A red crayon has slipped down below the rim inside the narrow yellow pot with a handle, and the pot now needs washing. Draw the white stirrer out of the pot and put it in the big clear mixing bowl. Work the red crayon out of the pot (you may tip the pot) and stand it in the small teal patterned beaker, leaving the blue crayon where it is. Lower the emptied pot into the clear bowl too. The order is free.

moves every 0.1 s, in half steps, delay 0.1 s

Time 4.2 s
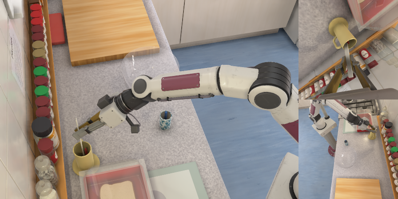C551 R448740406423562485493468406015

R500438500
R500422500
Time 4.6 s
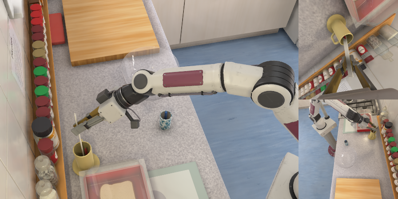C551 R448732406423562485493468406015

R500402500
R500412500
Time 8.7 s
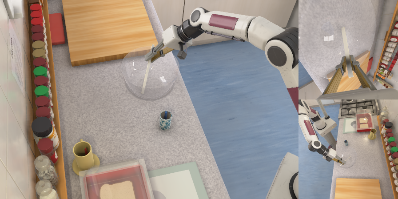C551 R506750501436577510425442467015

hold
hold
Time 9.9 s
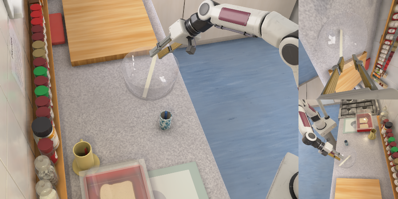C551 R512737493439578510424446463033

R471470370518480482500
R467474369518480482500
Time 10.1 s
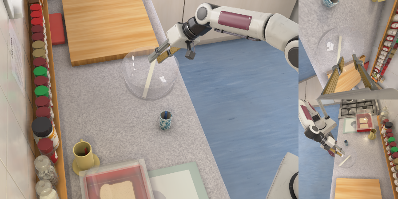C551 R510735483442581511424451458033

R463476369518478484503
R457480370521478488500
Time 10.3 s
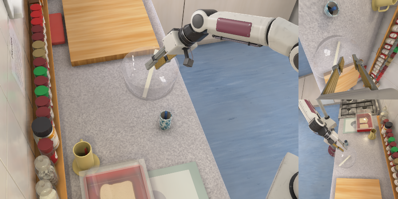C551 R508732472446583512424458451033

R453484370521476490508
R447492373521476490500
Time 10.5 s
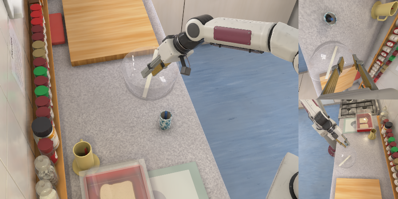C551 R503730458448584514427465442041

R442498376521474492506
R434504379521474494500
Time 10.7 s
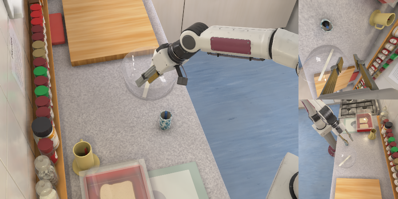C551 R499730448450585516430471435047

R430506381522474496507
R425510384522474496500
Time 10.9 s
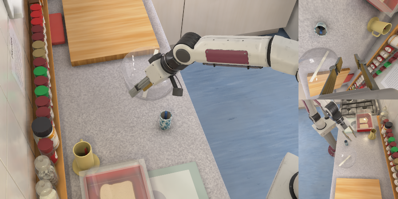C551 R494730441450585517433475430051

R423514386522474498509
R419520390522474500500
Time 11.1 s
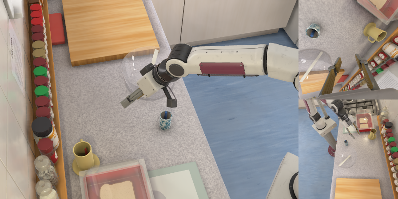C551 R487731429450584520440482422063

R417522391522476502509
R415524393521476504500
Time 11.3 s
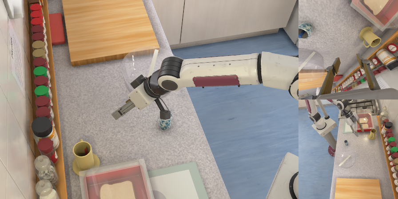C551 R480733420448583522446488417072

R414526395521476506509
R414528399519478506500
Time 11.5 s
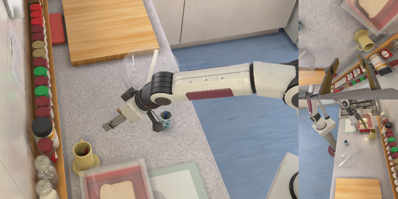C551 R475735413447581523450491414076

R417528405517478508506
R424524416515482508500
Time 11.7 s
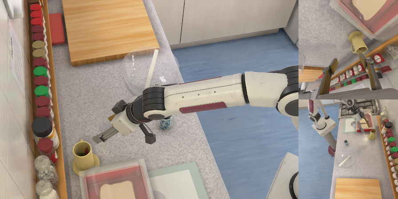C551 R466738403443579524457496410087

R438520431511484507500
R459514454507490505500
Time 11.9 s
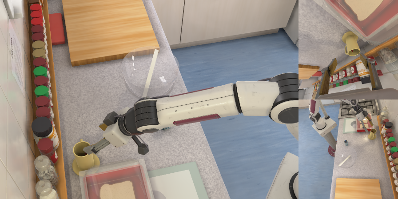C551 R460740397441577524461499408087

hold
hold
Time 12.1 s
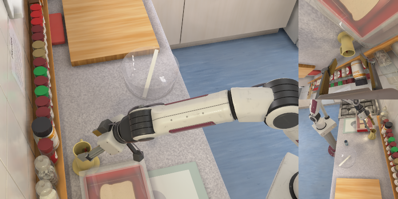C551 R458740394440576524463500407087

R500500498
hold
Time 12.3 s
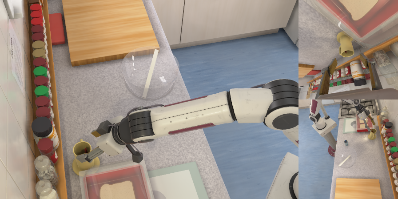C551 R457740394439576524463500407087

hold
R489522507500500500496
R477544513500500500494
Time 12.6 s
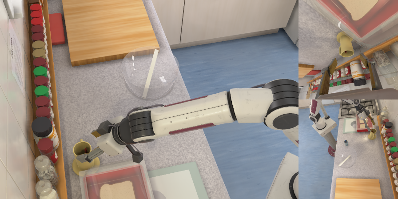C551 R457741394439575524463500407087

R468560516
R468558516500500500493
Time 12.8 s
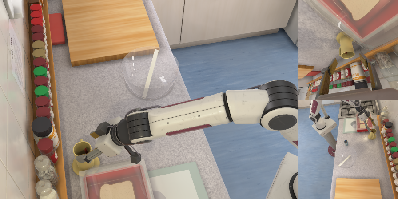C551 R455746395439576524463500407081

R473548513
R479536510
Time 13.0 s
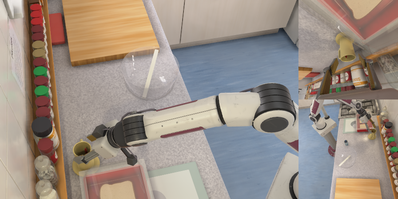C551 R453749396439576524463500407078

R487520506
R494512503
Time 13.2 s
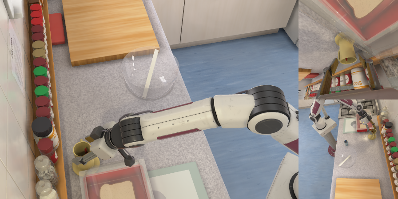C551 R451753397439576524463500407078

hold
R500500500500500500460
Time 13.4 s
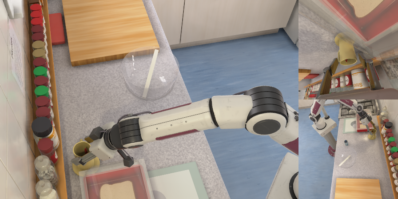C551 R451753397439576524463500407078

R500500500500500500460
R500500500500500500460
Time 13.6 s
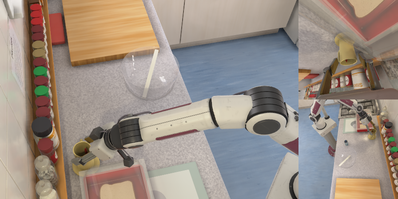C551 R451753397439576524463500407078

hold
R500500500500500500460
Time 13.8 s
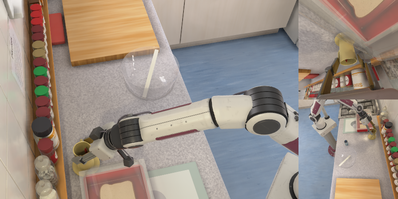C551 R451753397439576524463500407059

R502500500500500500490
R502496500500500500490
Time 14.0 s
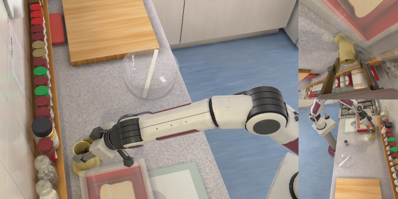C551 R451753397439576524463500407058

R502476500500500500490
R506454499
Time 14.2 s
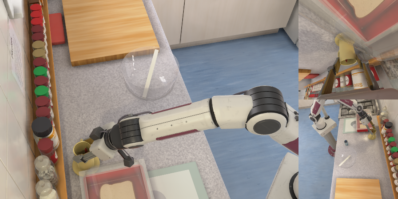C551 R451752397439576524463500407058

R522432500
R536428498
